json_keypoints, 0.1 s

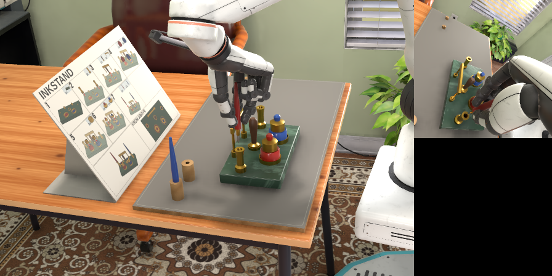R 446 174 920, 1 0 -100, -26 -97 -1, 4, tips 21 53 176, 34 77 178, 9 80 178, -14 59 82, -31 58 74. Camera -6 1199 1513, 40 -77 -50, -91 -41 -8
{"arm": {"points": [444.7, 173.5, 1039.6, 448.7, 185.7, 919.7, 442.5, 162.2, 919.6], "thumb": [21.1, 52.8, 176.3], "index": [33.7, 76.9, 178.4], "middle": [9.3, 79.8, 177.8], "ring": [-14.4, 59.3, 82.1], "little": [-30.7, 58.2, 74.0]}}

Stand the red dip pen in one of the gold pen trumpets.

{"arm": {"points": [444.9, 173.7, 1033.6, 447.2, 183.4, 913.6, 442.0, 164.0, 913.6], "thumb": [21.7, 57.4, 174.8], "index": [32.9, 73.9, 177.3], "middle": [9.2, 77.9, 176.7], "ring": [-14.6, 59.0, 81.9], "little": [-29.8, 57.7, 74.2]}}
